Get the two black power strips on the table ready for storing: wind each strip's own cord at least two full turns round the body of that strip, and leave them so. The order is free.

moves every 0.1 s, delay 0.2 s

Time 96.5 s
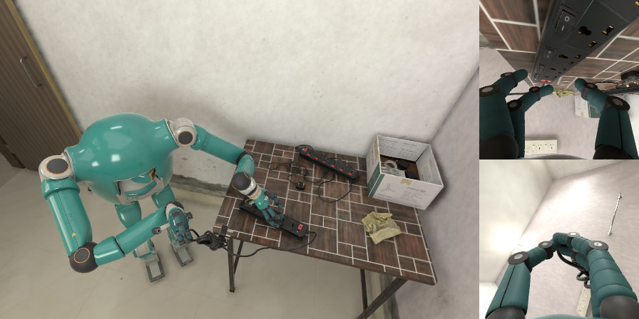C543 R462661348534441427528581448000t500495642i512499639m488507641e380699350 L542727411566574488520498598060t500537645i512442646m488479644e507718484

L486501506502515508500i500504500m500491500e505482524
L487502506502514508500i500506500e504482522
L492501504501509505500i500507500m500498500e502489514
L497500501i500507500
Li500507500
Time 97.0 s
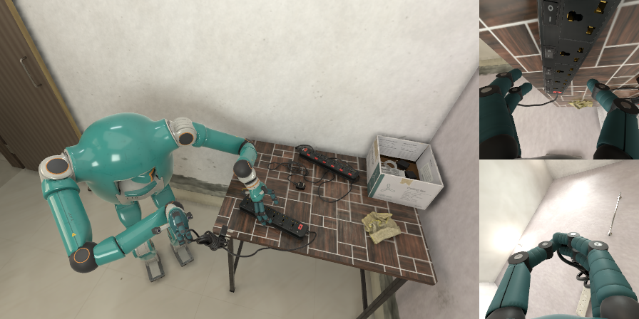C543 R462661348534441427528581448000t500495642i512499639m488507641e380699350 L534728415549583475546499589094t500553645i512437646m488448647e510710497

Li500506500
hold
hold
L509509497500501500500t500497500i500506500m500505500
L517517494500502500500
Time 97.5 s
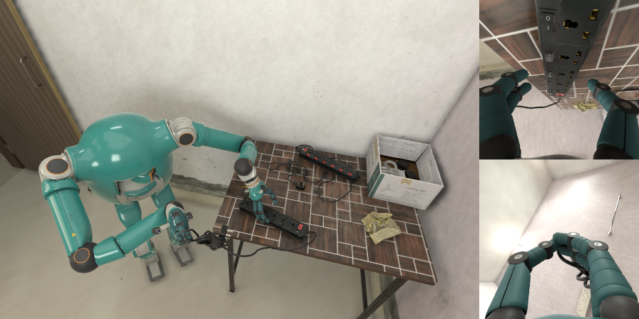C543 R462661348534441427528581448000t500495642i512499639m488507641e380699350 L533728415547584473549500587090t500554645i512446646m488448647e510709498

L518519493500503500500t500497500i500506500m500505500
L516518493t500497500i500504500m500503500
L511517495500501500500
L507515496t500497500
L503508498t500499500i500503500m500502500
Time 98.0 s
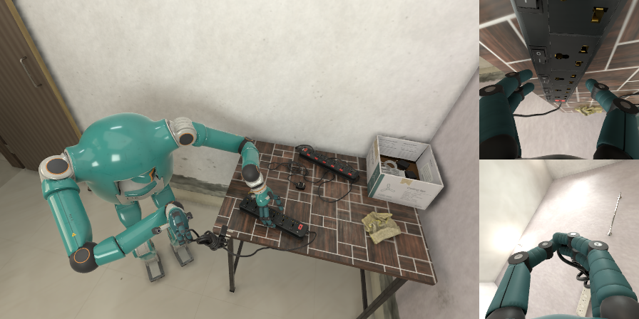C543 R462661348534441427528581448000t500495642i512499639m488507641e380699350 L540736412546584472552500586081t500551645i512452646m488452647e509710498

Lt500494500i500506501m500507500
L500504501t500488500i500510501m500510500
Lt500499500i500500501m500499500
Lt500503500i500499501
Lt500502500i500505501m500501500
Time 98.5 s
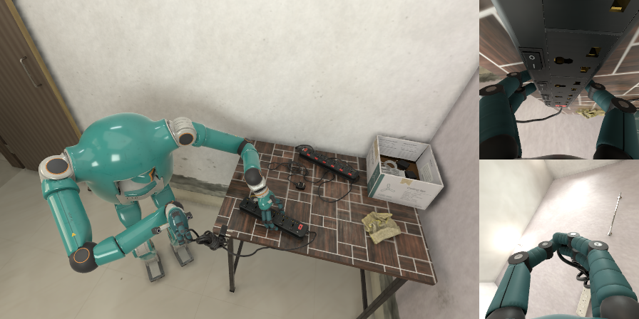C543 R462661348534441427528581448000t500495642i512499639m488507641e380699350 L542739411546584471552501585071t500544645i512455646m488458647e508712498

Lm500501500
Lt500499500i500505500m500500499
Lt500501500i500505500m500498500
Lt500501500i500505500
Li500501500
Lt500489499i500508500m500509500
Lt500477497i500517499m500518498
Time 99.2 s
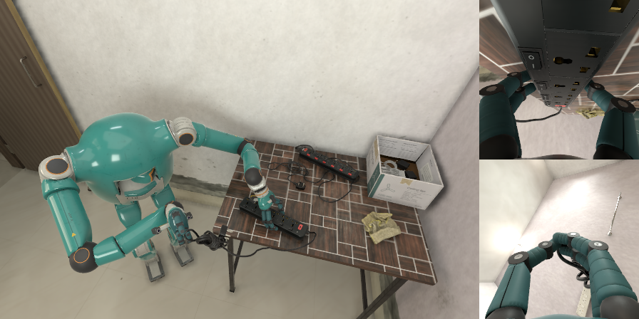C543 R462661348534441427528581448000t500495642i512499639m488507641e380699350 L542739411546584471552501585073t500545646i512455646m488456647e508712498

Lt500468493i500526497m500526496
hold
Lt500470491i500525496m500529494
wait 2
R499498503500502500500 L501499501502497500500t500471492
R498497506501504500500e506507508 L503494500502494500500
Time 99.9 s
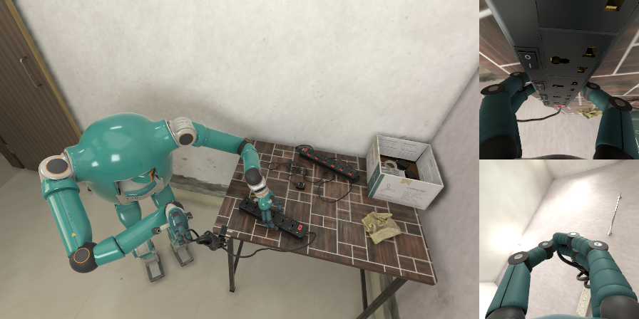C543 R462661348534441427528581448000t500495642i512499639m488507641e380699350 L542739410546584471552501585062t500538645i512459646m488459647e508712498

R497495509501506500500e509510511 L505494498501490499500
R496495510500508500500e510509512 L505496497500486499500
R495494511500508500500e511510514 L505497497500484499500
R495494511501508500500e511512516 L505497497500484500500
R495494512501509501500e511513518 L505499497500484500500
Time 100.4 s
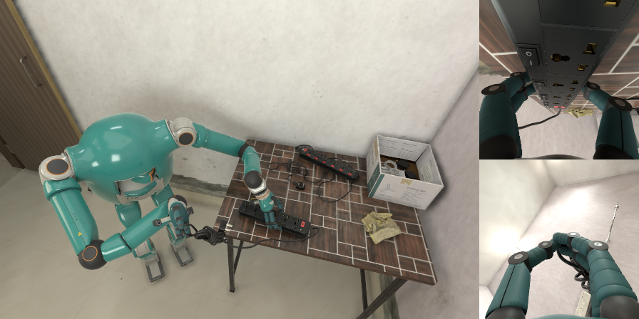C543 R461658352527442423522581446000t500495642i512499639m488507640e384702354 L544737410550584480537500593062t500538645i512459646m488459647e510712493

R494493512500509501500e511512519 L506499497500485500500
R494494511500508500500e510509517 L506499497500485500500
R495495510500508500500e509506514 L506500497500485500500
R496495508500507500500e508504513 L505504498500488500500
R496496506500506500500e506504510 L503509500500492500500
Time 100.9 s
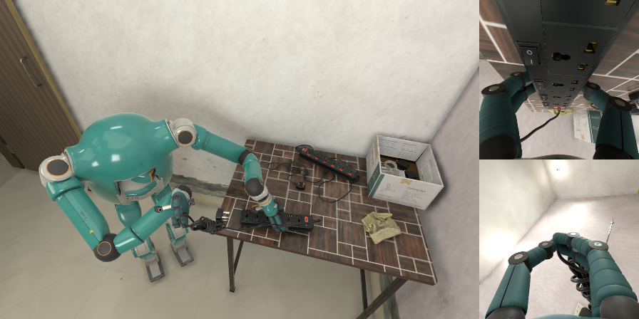C543 R458655358515443419512582444000t500495642i512499639m488507640e390708363 L547737408554584495509500600062t500538645i512459646m488459646e510714482

R497497503
L501504501
hold
hold
hold
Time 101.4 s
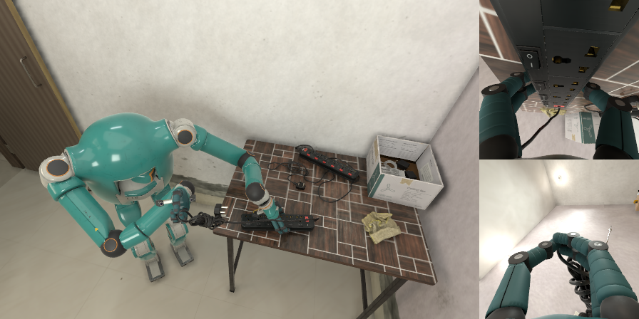C543 R457654361510443418508582444000t500495642i512499639m488507640e393710368 L548739408554584499501500600062t500538645i512459646m488459646e510715478

hold
R499499499
hold
R498504499e497506502
R496521497500499499500e488525512
R493536496500498497500e480538517
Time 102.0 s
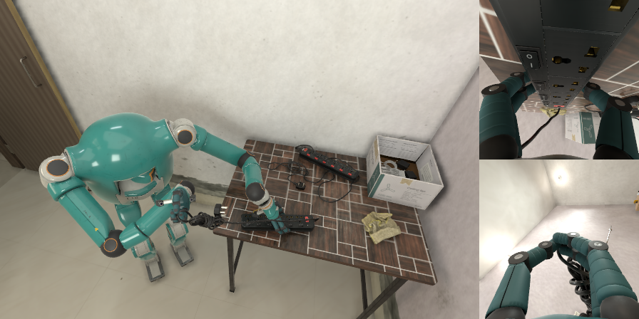C543 R457654361510443418508582444000t500495642i512499639m488507640e393710368 L548739408554584499501500600062t500538645i512459646m488459646e510715478

R489542494500498497500e476533510
R488543492500499498500e475524502
R488542491500499498500e475521502
R488543491501499498500e474525510
R489543491501499498500
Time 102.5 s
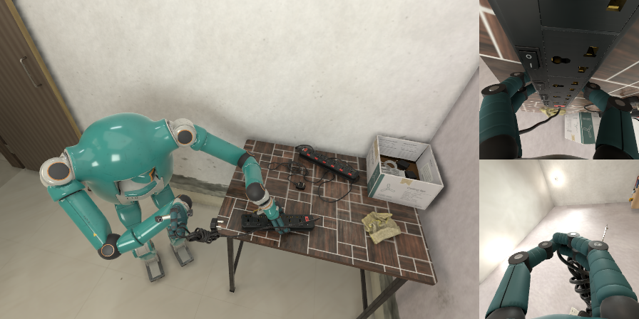C543 R452674358511443418513582445000t500495642i512499639m488507640e383725373 L548739408554584499500501600062t500538645i512460646m488459646e510715478

R491543491500499498500
R492542491500499498500
R493543492501499499500
R495543492501498498500
R497543492501498498500
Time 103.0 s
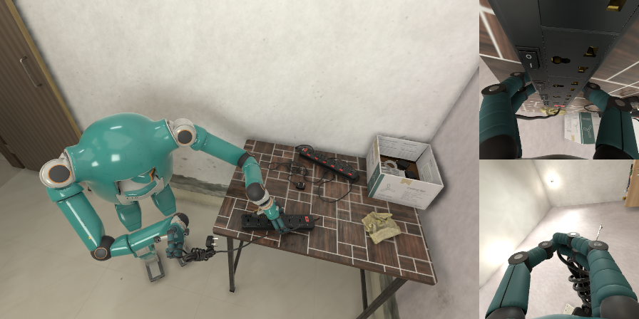C543 R447698354511444418517582446000t500495642i512499639m488507640e371735377 L548739408554584499500501600062t500538645i512459646m488459647e510715478

R498543491501498498500e496505506
R499538492501498497500e500503505
R500520495
hold
hold
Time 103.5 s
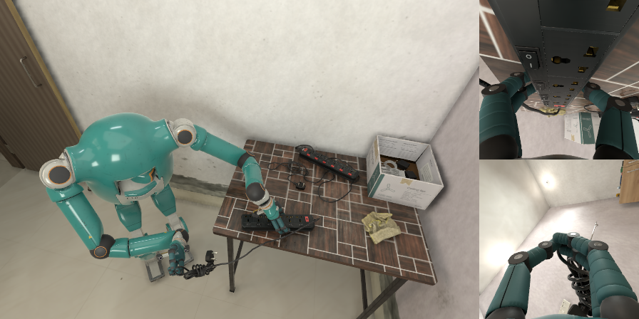C543 R445719350512444418522582447000t500495642i512499639m488507640e367739381 L548739408554584499500501600062t500538645i512460646m488459647e510715478

hold
hold
hold
hold
hold
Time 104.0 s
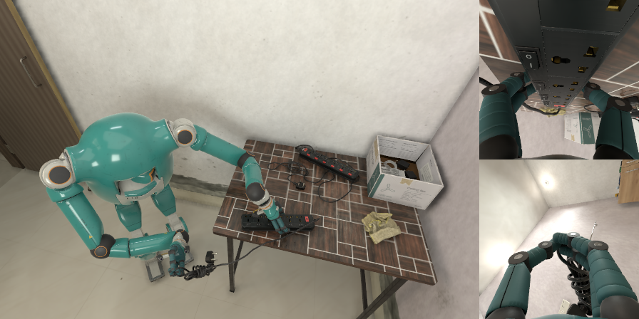C543 R445721349512444418523582448000t500495642i512499639m488507640e367739381 L548739408554584499500501600062t500538645i512460646m488459647e510715478

R502502489501500498500 L500496500498500500500
R504503479502499497500 L500490499495500500500
R502501481502499496500 L499484497492501499500
R498500487503500496500 L498481496489502498500
R496499491503499496500 L497477495486503498500
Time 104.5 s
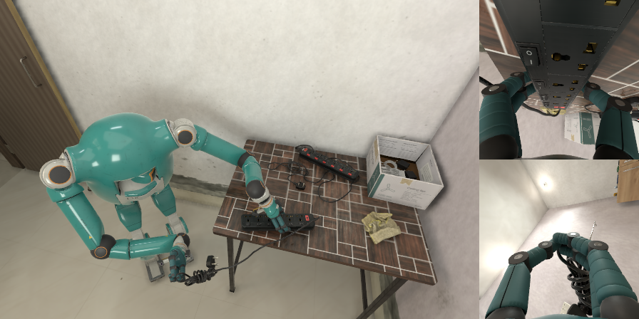C543 R446721345511445417525582449000t500495642i512499639m488507640e368738380 L548737407554584496500504600062t500538645i512459646m488459646e510715479

R496499491502499496500 L497473494485503498500
R497500488502499496500 L497469494484504498500
R498500488502499496500 L497468494484505499500
R499499489503499496500 L497469495484505499500
R500499491503500496500 L498471495485504499500
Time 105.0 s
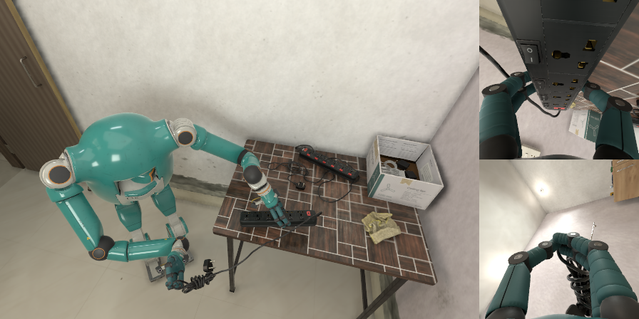C543 R445721338509449415533582454000t500495642i512499639m488507640e367737378 L546723403556577469508532594062t500538645i512460646m488459646e509716484

R500500492502500496500 L498475496488504500500
R501500493502499496500 L499480497490504500500
L499487498
hold
L500497500499500500500
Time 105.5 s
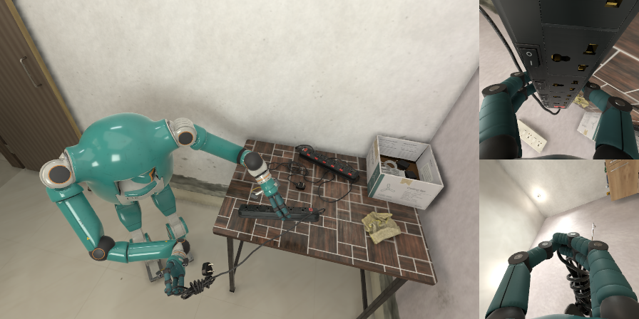C543 R445721333506452413540582458000t500495642i512499639m488507640e368737378 L545710401552568449515552584062t500538645i512460646m488459646e507718487

hold
hold
hold
hold
R498501499502501498500 L500492499496503501500
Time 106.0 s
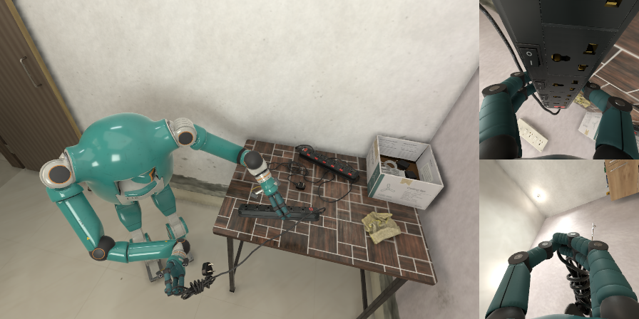C543 R445721334506452413540582458000t500495642i512499639m488507640e368737378 L545710400552568448516552584062t500538645i512460646m488459646e507718487

R498502498503501496500 L499483497492507502500
R499501496504500495500 L499478496489509503500
R501501493504500495500 L498474495487510503500
R502500491504501496500 L498472495486510504500e497506495
R502499491503501496500 L499472495486511504500
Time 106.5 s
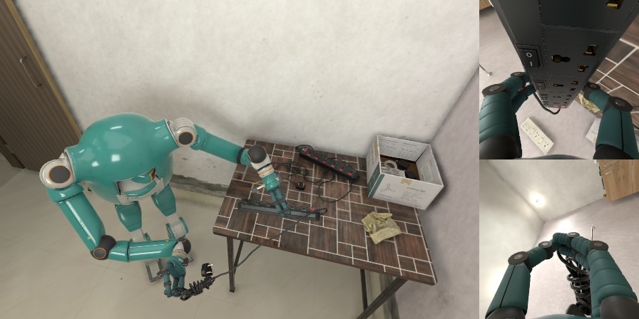C543 R445722332503456410544581462000t500495642i512499639m488507640e369737379 L545703398544562435523563574062t500538645i512460646m488460647e507718488

R503499491504501495500 L499472495486512505500
R504500491504501495500 L499472495487511505500
R505500492504500496500 L499472495487511506500
R505499492504500495500 L498472494487512506500
R503499494504501495500 L496473495487510506500
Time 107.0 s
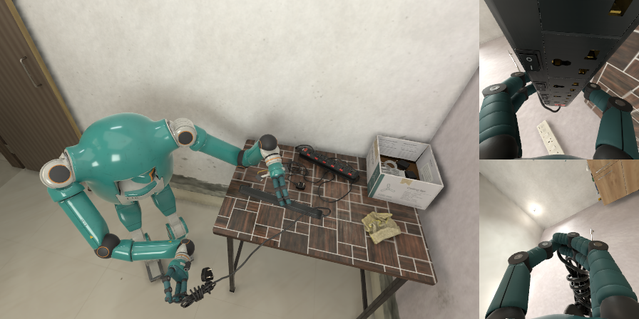C543 R447722327498462408551579466000t500495642i512499639m488507640e373735379 L543688395522546414530581551062t500539645i512460646m488460647e506719485

R501500498504501496500 L494473496487509507500
R499500500504500496500 L493474496488509508500
R500499501504500495500 L493476496489509508500e501500482
R501499502503501495500 L494479496490507507500
R501499502503501496500 L495483497492506506500
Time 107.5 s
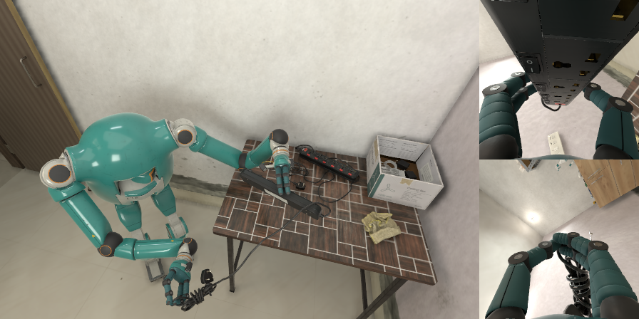C543 R448722325495469405557577472000t500495642i512499639m488507640e376734380 L540673392500527404526593526062t500539645i512461646m488461647e508718478

L497490499495503503500
R500500500501500499500
L500498500
hold
hold
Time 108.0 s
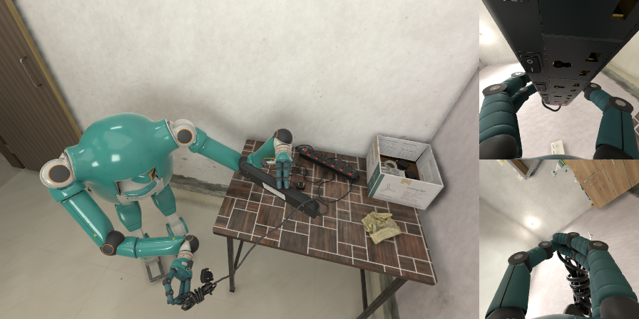C543 R448722326493473404561575475000t500495642i512499639m488507640e378734381 L538668391491517402521597515062t500539645i512461646m488461647e508718472

R501499501502499499500 L495493499499501501500
R502499502504498498500 L490486498497502502500
R501500502505497498500 L486480498496502502500
R500501502506496498500 L485478498496502502500
R500503503507496498500 L483475497496503503500
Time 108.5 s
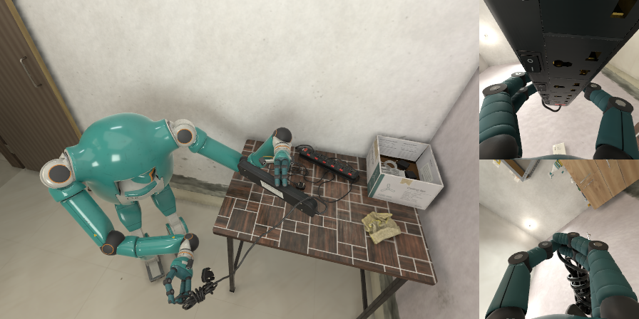C543 R449722326494476403563575478000t500495642i512499639m488507640e378734382 L536665390489515402520597513062t500540645i512461646m488461647e509717471

R502504505508496497500 L481472496496504503500
R505504507508495497500e497502502 L480470496495504503500
R507504508508494497500 L479469496495504503500
R509504509509495497500 L478469496495505503500
R511503511509495497500 L478468496494505504500e503489483
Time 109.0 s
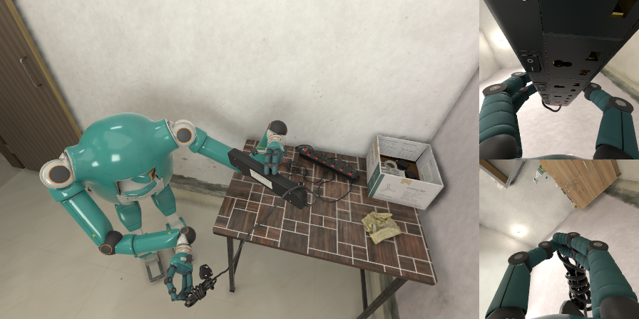C543 R451724329503491400568573495000t500495642i512499639m488507640e375736383 L525649388481506402515599503062t500540645i512461646m488461647e511713466

R514501514509494496500 L478467496494504504500e503489482
R516500515510494496500 L476468495495504504500e503488483
R518498516509495497500 L477469496495504504500i500521496m500526494
R520497517509494497500 L478469496494503504500
R520496517509494497500 L478472496494503504500
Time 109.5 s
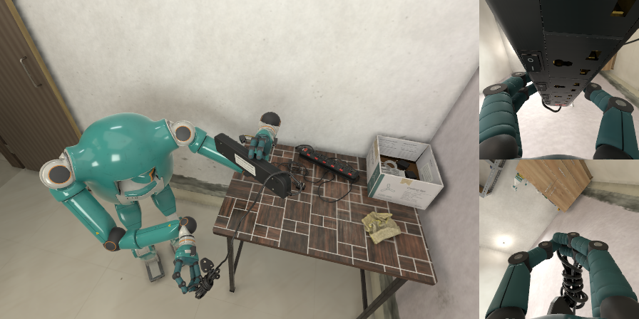C543 R459725336513508401572567515000t500495642i512499639m488507640e378736387 L512631385473496404508600494062t500540645i512461646m488461647e513705458

R520494517509495497500 L478473496495502504500
R520493517508495497500 L479475496495501504500
R518494516508495498500 L480479497495501503500
R516496514507495498500 L482484497495501503500
R514498513506496498500 L484489497495501503500
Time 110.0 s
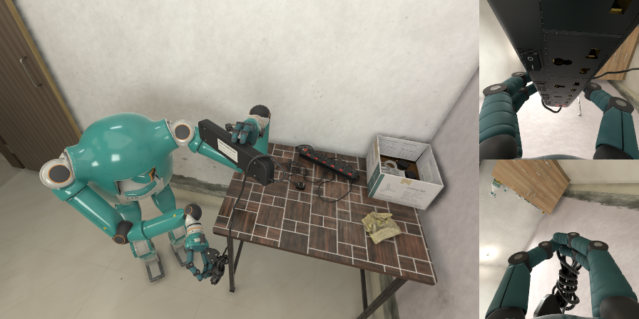C543 R470723345524523406574559533000t500495642i512499639m488507640e385733393 L500617383469486406500599485062t500540645i512461646m488461647e514698451

R512502511506497498500 L486494497496500503500
R510504509505497499500 L488497498497500502500
R505503505 L493499499
R501500502501499500500
hold
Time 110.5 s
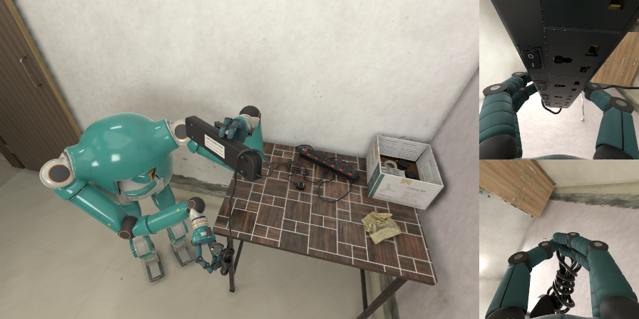C543 R477723351531532410573552544000t500495642i512499639m488507640e390731397 L492613382469480407495598480062t500540645i512461646m488461647e513698447

R500500500
hold
hold
hold
hold
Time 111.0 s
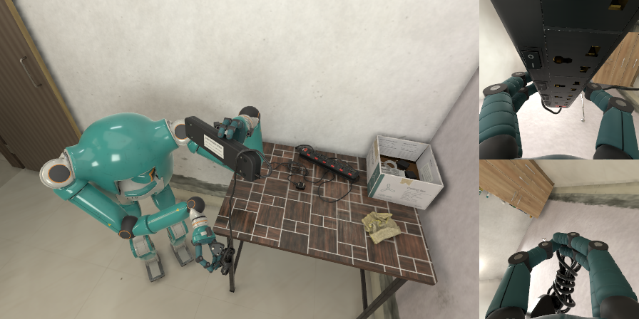C543 R478723351531532411573552544000t500495642i512499639m488507640e390731397 L492613382469479407495598480062t500540645i512461646m488461647e513698447

R501501500t500482504i500521508m500515507
R501502501t500471503i500527508m500527507
R501502503t500463502i500525507m500535506
R502503504t500478500i500520502m500532502
R502504506t500495500i500514500m500524500
R501504508t500505500 L500498500498500500500
R498505512i500505500m500509500
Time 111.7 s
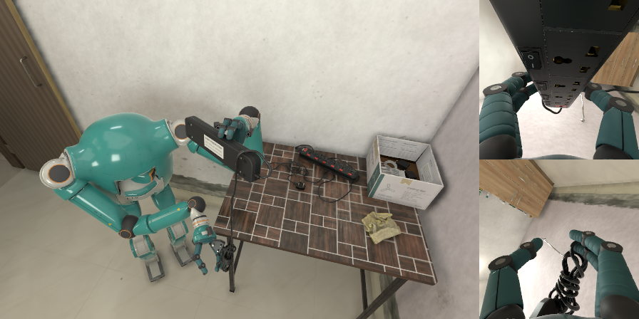C543 R478724352531532411573552544050t500463645i512525646m488534647e390731398 L492613381469480407495598480062t500541645i512462646m488462647e513699447

R496506514m500503500 Lm500524495
R493507516m500500501
R489507517i500499500m500497500
R484508516m500496500
R481510514i500499501m500496500
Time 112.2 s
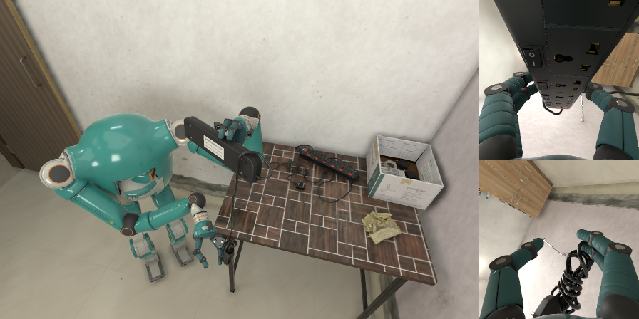C543 R477725359532532411574551544054t500467645i512534646m488542647e389732401 L492614381469480407495598480062t500542645i512463646m488463647e513699447

R479511509i500498500m500497500
R479511506e484511498 Lt500466492i500518496m500521495
R486509503i500498500m500502501
Rm500504501
Rm500506501
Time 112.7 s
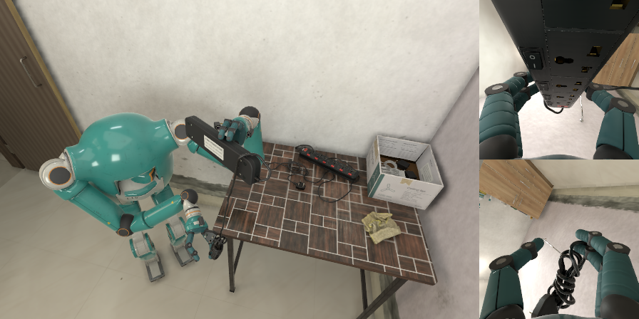C543 R468728366532532411574551545047t500467645i512533647m488529646e382738404 L492614381469480407494598481062t500543645i512464646m488464647e513699447

hold
Rm500508501
Rm500509501
hold
Rm500510501
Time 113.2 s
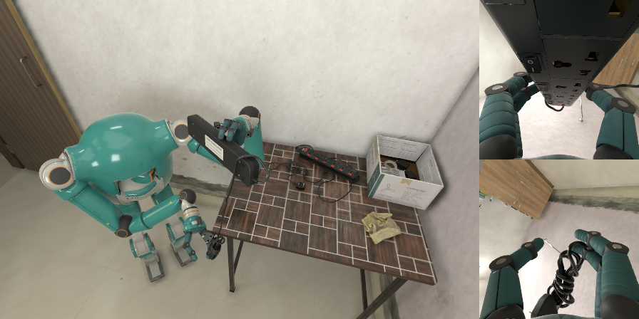C543 R467728366532532411574551544045t500467645i512531647m488527646e381739404 L492614381469481407494598481062t500543645i512464646m488464647e513698447

Rm500510501
Rm500510501
hold
Rm500509501
hold
R501503498498500505500
R506499495495499509500
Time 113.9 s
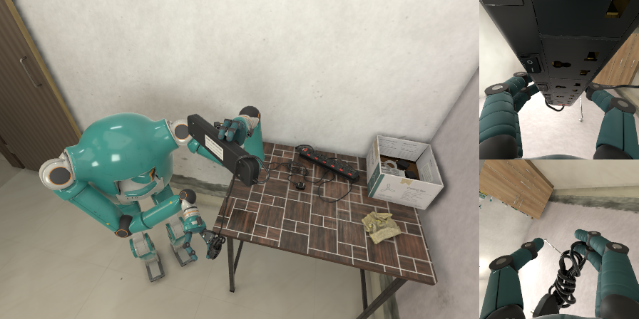C543 R467728366532531411574551544047t500467645i512531647m488531647e381739404 L492614381469481407494598481062t500543645i512464646m488464647e513698447

R510496493493497513500
R511495492492496514500
R512494492492497514500
R512494492492497514500
R513493492492497514500
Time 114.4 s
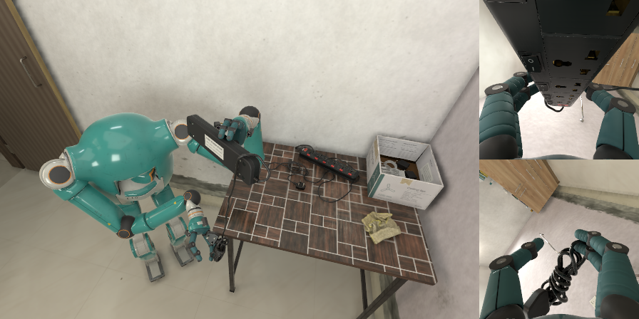C543 R471726364531528409564564541047t500467645i512532647m488532647e385735401 L492613382469480407495598481062t500543645i512464646m488464647e513698447

R513493492492497514500
R513493493492496513500i500498499m500507500
R512493494492496513500m500506500
R511493496492496513500
R507495499492497513500
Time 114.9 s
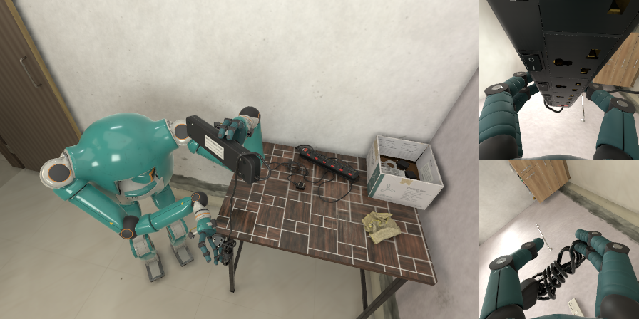C543 R479721359530521407542585533048t500467645i512533647m488532647e391729396 L492613382469479407495598479062t500542645i512464646m488464647e513699447

R503498500493497511500i500497500
R501499500496498506500m500505501
hold
Ri500496500
hold
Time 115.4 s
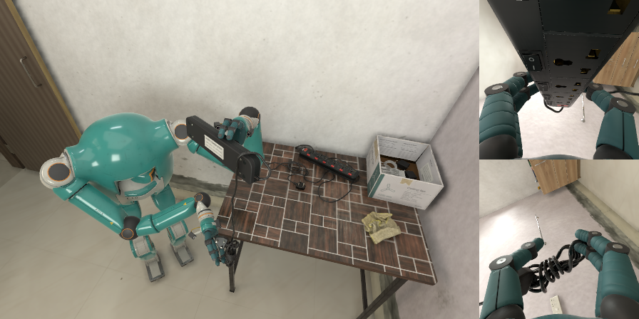C543 R482719358531516406526594524048t500467645i512532647m488532647e394726393 L492613381469479407495598479062t500542645i512463646m488464647e513699447

Rt500482501i500487500m500509500
Ri500490502
Rt500484501i500489502m500510500
Rt500489500i500487500
Rt500491500i500485498
Rt500492500i500484497
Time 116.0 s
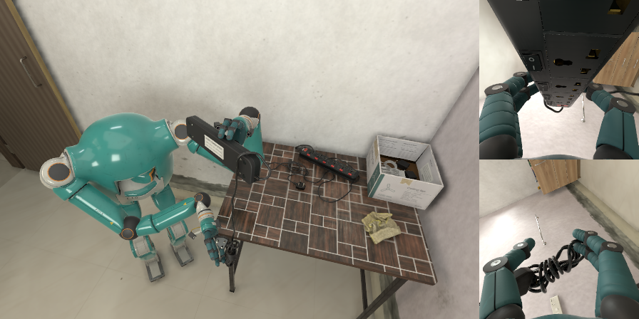C543 R482719358531516406526593525061t500451646i512529649m488531646e394726393 L492613381469479407495598479062t500542645i512463646m488464647e513699447

Rt500493500i500485497
Rt500493500
Rt500493500
Rt500493500
Rt500493499
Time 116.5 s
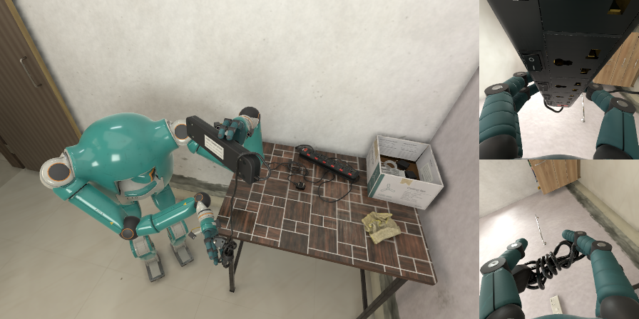C543 R482719358531516406526593525067t500439646i512511647m488535646e394726393 L492613381469479407495598479062t500542645i512463646m488464647e513699447

Rt500493499
Rt500493499i500499500
hold
hold
hold
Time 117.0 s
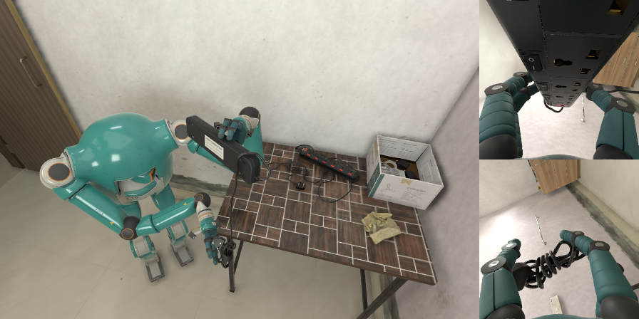C543 R482719358531516406526593525077t500428646i512509647m488536646e394726393 L492613381469479407495598479062t500542645i512463646m488464647e513699447

hold
hold
R500500500499500500500
R500500501495497499500
R500499501490494499500
R500499501487492498500
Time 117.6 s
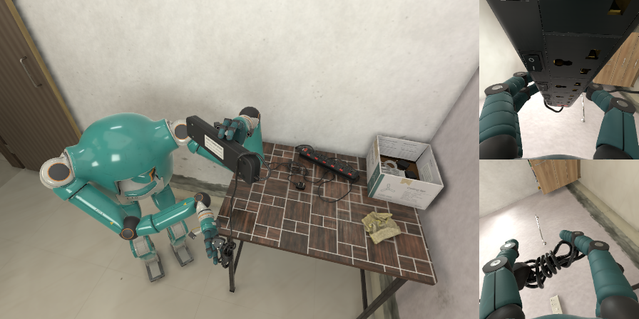C543 R482719358531516406526594524080t500426645i512509647m488536646e394726393 L492613381469479407495598479062t500542645i512463646m488464647e513699447

R500499501487492498500
R500500502487492498500
R500500502487492498500
R499500501487492498500
R499500501487492498500
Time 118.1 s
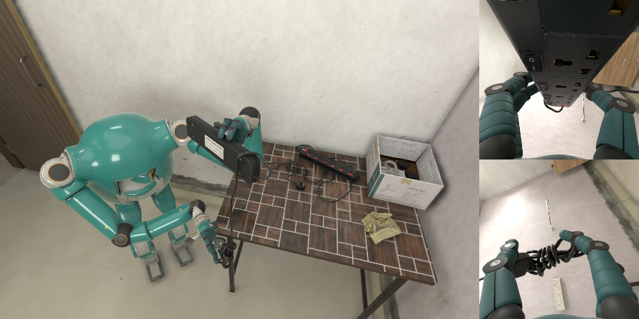C543 R482718359543495410527596507080t500426645i512509647m488537647e387730387 L492613381469479407495598479062t500542645i512463646m488464647e513699447

R500500502487492497500
R500501502488493498500
R498506503493496499500
R497511506
R497514508
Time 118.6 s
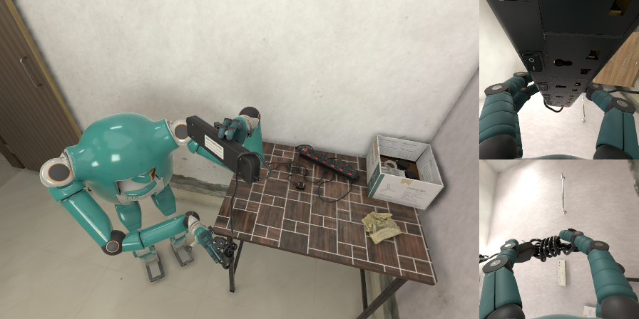C543 R482718360555472421531594488080t500426645i512509647m488538647e381730379 L492613381469479407495598479062t500542645i512463646m488464647e513699447

R497515508
R497510504
hold
R499502500
hold
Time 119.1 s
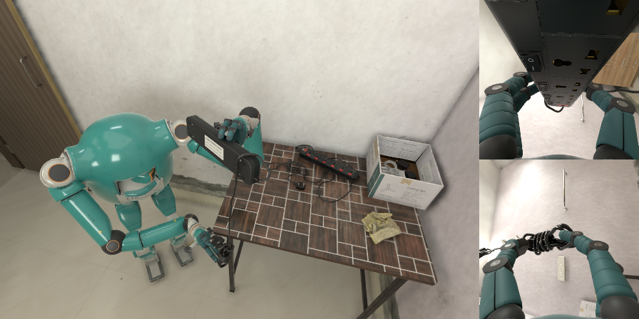C543 R481723364556470423532594487079t500426645i512508647m488535646e379732382 L492614381469479407495598480062t500542645i512463646m488464647e513699447

hold
hold
hold
hold
hold
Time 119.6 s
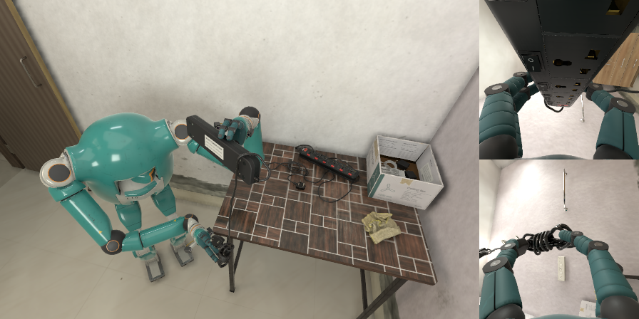C543 R481724364556470423532594487078t500426645i512508647m488535646e379733382 L492613381469479407495598480062t500542645i512463646m488464647e513699447

hold
R489503502
R479504504e483506491
R475502502503498500500
R473499498506495500500
